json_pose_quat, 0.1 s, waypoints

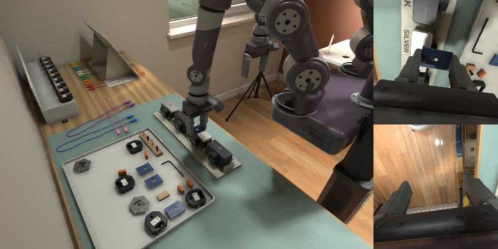R 348 44 220, 0 0 -100, 0 100 0, 94. L 281 388 116, 0 1 -100, -3 100 1, 51. Base. Camera -245 797 657, 65 -45 -62, -57 -82 0
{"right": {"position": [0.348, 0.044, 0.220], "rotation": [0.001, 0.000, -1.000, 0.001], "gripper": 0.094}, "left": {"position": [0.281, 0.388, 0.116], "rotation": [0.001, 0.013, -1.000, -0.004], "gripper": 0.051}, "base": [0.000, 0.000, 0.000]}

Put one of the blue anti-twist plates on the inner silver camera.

{"right": {"position": [0.347, 0.044, 0.220]}, "left": {"position": [0.294, 0.364, 0.111], "rotation": [-0.004, 0.008, -1.000, -0.001], "gripper": 0.041}}
